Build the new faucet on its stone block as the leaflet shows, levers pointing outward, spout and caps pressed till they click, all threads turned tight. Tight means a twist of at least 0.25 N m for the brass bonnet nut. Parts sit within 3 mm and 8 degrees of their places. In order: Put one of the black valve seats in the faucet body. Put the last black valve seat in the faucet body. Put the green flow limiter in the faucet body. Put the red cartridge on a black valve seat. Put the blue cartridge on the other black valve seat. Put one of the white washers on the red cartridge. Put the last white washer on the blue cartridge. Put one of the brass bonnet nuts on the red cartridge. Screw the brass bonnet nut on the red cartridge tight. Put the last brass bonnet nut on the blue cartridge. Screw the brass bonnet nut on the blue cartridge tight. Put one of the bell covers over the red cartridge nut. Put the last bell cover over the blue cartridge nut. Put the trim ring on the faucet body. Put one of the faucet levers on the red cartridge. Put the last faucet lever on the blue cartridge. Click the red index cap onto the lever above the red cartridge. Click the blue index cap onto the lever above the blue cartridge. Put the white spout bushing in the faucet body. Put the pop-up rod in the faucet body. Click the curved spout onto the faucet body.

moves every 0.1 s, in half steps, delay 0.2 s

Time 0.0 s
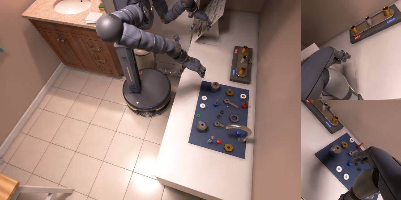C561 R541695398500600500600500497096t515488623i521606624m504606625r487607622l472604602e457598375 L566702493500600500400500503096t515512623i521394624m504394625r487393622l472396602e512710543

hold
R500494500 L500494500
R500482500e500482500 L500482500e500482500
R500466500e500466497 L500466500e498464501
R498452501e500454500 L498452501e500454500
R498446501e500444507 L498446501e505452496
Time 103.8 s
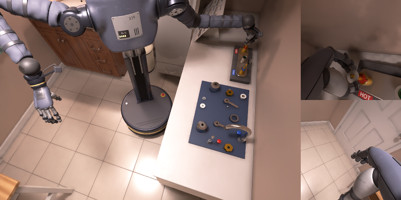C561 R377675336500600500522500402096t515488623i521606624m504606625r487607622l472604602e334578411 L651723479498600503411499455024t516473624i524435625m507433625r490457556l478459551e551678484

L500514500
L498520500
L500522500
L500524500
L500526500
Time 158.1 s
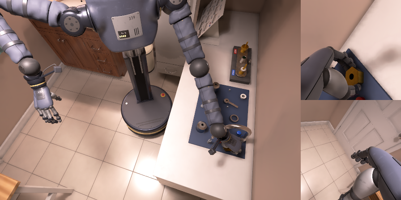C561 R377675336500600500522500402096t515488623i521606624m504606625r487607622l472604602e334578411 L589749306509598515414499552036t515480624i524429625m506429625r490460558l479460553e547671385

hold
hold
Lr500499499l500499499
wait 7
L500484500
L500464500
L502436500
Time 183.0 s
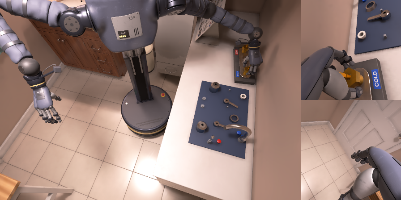C561 R377675336500600500522500402096t515488623i521606624m504606625r487607622l472604602e334578411 L639733429500600501480499598056t515491624i524421625m506420625r490460566l479461559e570662484

L500498498500492500500t502491500r500499500
L500500498t501494500
hold
Li500502500m500501500
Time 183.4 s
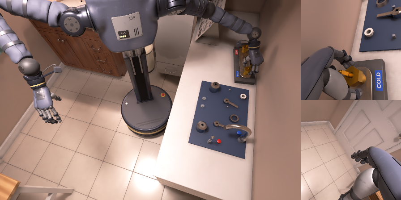C561 R377675336500600500522500402096t515488623i521606624m504606625r487607622l472604602e334578411 L641733429500600501470499595054t515489624i524420625m506420625r490460567l478461559e569662485

L500500502t500495500i500505500m500505500
hold
Lt500495500i500505500m500505500
Lt500496500i500505500m500505500
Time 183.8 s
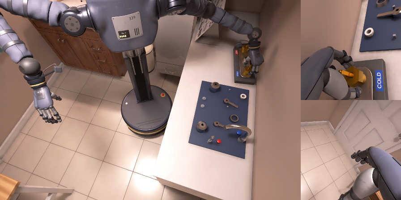C561 R377675336500600500522500402096t515488623i521606624m504606625r487607622l472604602e334578411 L641734429499600501470499595047t515485624i524423625m506422625r490460567l478461559e569662485

Lt500496500i500505500m500505500
Lt500496500i500499500m500499500
Lt500500501
Lt501488498i499507499m500506498r500500499l501500499
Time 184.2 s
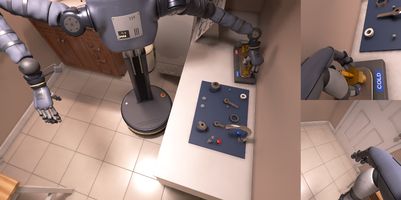C561 R377675336500600500522500402096t515488623i521606624m504606625r487607622l472604602e334578411 L641733428500600500470499595039t515481624i524427626m506427625r490460567l478461559e569662485

Lt503471491i498517496m499516495r500500497l501499498
Lt505457481i497525493m499524491l501500497
Lt505457481i497525493r500500497l501500497
Lt505456480i497526492m499524491r500500497l501500498
Lt505457480r500500497l501500498
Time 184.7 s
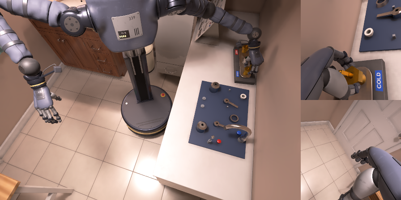C561 R377675336500600500522500402096t515488623i521606624m504606625r487607622l472604602e334578411 L641734429500600501470499595035t515477624i524427625m506427625r490460564l479461557e569662485

Lr500500497l500500498
Lr500500497l500500498
L502500500500508500500
L502500500500520500500r500499497l500499498
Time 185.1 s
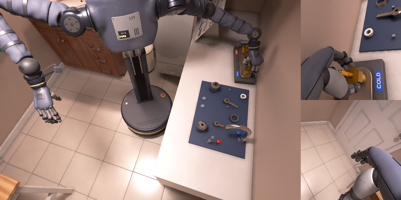C561 R377675336500600500522500402096t515488623i521606624m504606625r487607622l472604602e334578411 L641733429500600500470499595034t515477624i523427625m505428625r490460561l479461554e569662485

L500500500500530500500
L500500500500532500500
L498500502500530500500t500456480r500499499l500499499
L498500502500528500500
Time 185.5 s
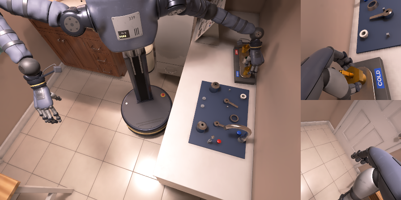C561 R377675336500600500522500402096t515488623i521606624m504606625r487607622l472604602e334578411 L641733428500600500485500599034t519477624i522427625m504430625r490459558l479460552e571662482

L498500502500522500500
L500498500500514500500t496457480r499499499l500499499
L500498500500510500500t494458480m503521491
L500498500500508500500
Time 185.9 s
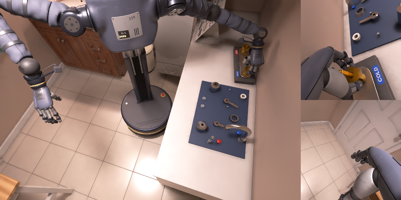C561 R377675336500600500522500402096t515488623i521606624m504606625r487607622l472604602e334578411 L641734429500600500503500600031t522476624i524428625m503430625r490459557l478459551e575661477

L500500500500500500500
Lt492458480r500499499
hold
hold
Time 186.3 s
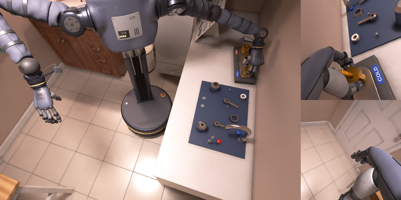C561 R377675336500600500522500402096t515488623i521606624m504606625r487607622l472604602e334578411 L641734429500600500504500600031t521476624i524429625m505430625r490458556l478458551e575661477

Lt491458481i498523493
Lt492463485i498520494m501519492
Lt495484496i499508499m501508498
Lt500501500i498499500m499500500
Lt500502500i499497500m500499500
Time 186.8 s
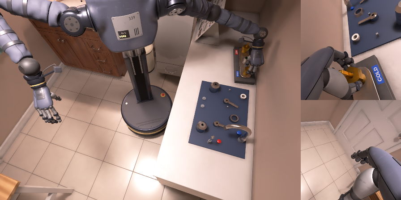C561 R377675336500600500522500402096t515488623i521606624m504606625r487607622l472604602e334578411 L641733429500600500504500600031t521476624i525430625m505429625r490457556l478458550e575661477

Lt500503500i499496500m500497500
Lt499503500i499496500m500497500
Lt497511500i499490500m501490500r500501504l500502503
Lt496509500m501492500l500501503
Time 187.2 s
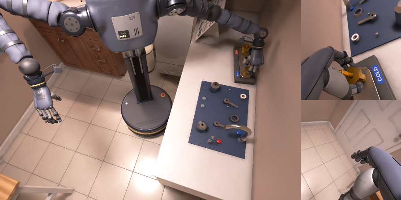C561 R377675336500600500522500402096t515488623i521606624m504606625r487607622l472604602e334578411 L641734429500600500505500600038t522479624i524426626m505426625r490457556l478458550e575661477

Lt495505500i500496500m501496500r500502507l501502506
Li500501500r500501504l501501503
Lr500500504
Lt499499500r500500502l500500502
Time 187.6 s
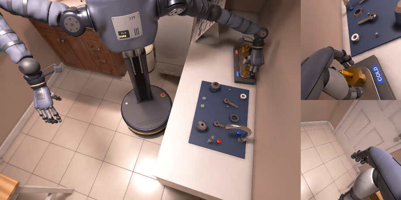C561 R377675336500600500522500402096t515488623i521606624m504606625r487607622l472604602e334578411 L641734429500600500505500600054t517488624i523418626m506419625r490459561l478460555e575661477

Lr500500502
Lr500500502
Lr500500502l500500502
L500498500
L498488500r500501501l501500501
L496474500
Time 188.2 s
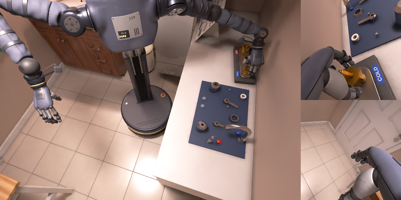C561 R377675336500600500522500402096t515488623i521606624m504606625r487607622l472604602e334578411 L641734429500600500505500600053t516487624i523419626m506419625r490459566l478461559e575661477

L482460493500496500500
L467452484500490500500t499503500i500498500m501498500
L451466478500480500500t499508500i500493500m501493500
L441486473500472500500
